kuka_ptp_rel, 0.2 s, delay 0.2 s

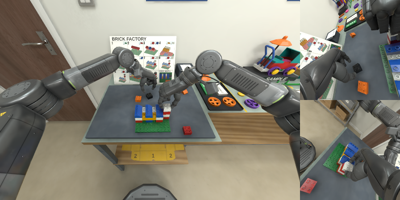R joints 97 41 -71 102 108 -74 -30, 472 -77 100, 0 0 -100, -1 100 0, 15, tips 14 26 124, 15 67 125, 6 45 63, -10 42 56, -22 42 51. L joints 102 22 -82 73 96 -62 -13, 620 6 75, 0 0 -100, -46 89 0, 24, tips 15 -20 124, 15 -74 125, 6 -44 74, -10 -41 66, -21 -39 59. Torso joints 158. Base. Head 0 34. Camera 184 -1 436, 70 0 -72, 0 -100 0

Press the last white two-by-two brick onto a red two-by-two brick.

R: PTP_REL {A1 -0.53, A2 0.27, A3 -0.13, A4 0.39, A5 -0.35, A6 0.39, A7 -0.12}
R: GRIP(0.4)
R: SET_thumb({thumb_x 0.0, thumb_y 1.0, thumb_z -1.0})
R: SET_index({index_x -0.2, index_y -1.4, index_z -0.2})
L: PTP_REL {A1 0.00, A2 -0.03, A3 0.01, A4 -0.06, A5 0.02, A6 -0.01, A7 -0.04}
L: GRIP(24.2)
